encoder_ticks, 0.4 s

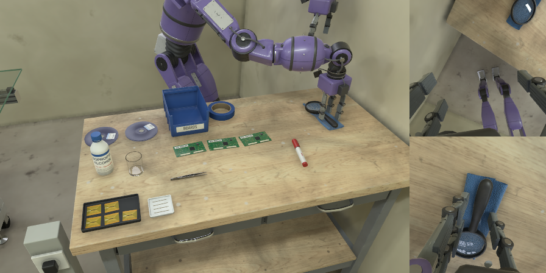R joints 74 31 -28 53 47 -90 59, 721 -177 36, 4 5 -100, -62 -78 -6, 42. L joints 86 46 -45 101 78 -110 67, 560 60 238, 0 0 -100, 0 -100 0, 128. Torso joints 470. Camera 855 -1324 724, -42 67 -61, 85 52 -1
2893,2406,1731,2656,2588,1020,2722,42,3029,2570,1541,3194,2936,801,2809,128,470

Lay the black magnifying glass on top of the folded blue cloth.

2869,2481,1767,2816,2628,909,2769,46,3029,2570,1541,3194,2936,801,2809,128,470
